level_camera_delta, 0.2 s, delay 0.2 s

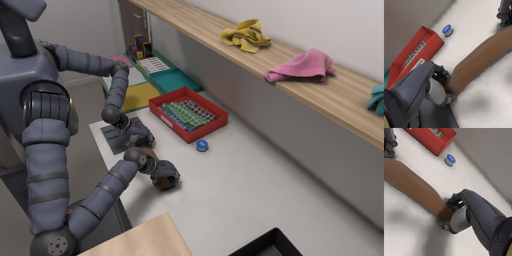R -100 770 634, -1 100 -2, 81 2 58, 39, tips 15 19 124, 21 74 125, 4 74 125, -13 74 121, -27 76 110. L -212 770 830, -1 100 0, -92 -1 -39, 40, tips 15 -19 124, 21 -74 126, 4 -74 125, -12 -75 121, -27 -76 109. Base. Camera 1588, 1 62 78, 100 -1 0

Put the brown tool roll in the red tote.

R500502500500500500501t500500500i500500500r500500500l500500500 L500501500500500500501t500500500i500500500m500499500r500500500l500500500
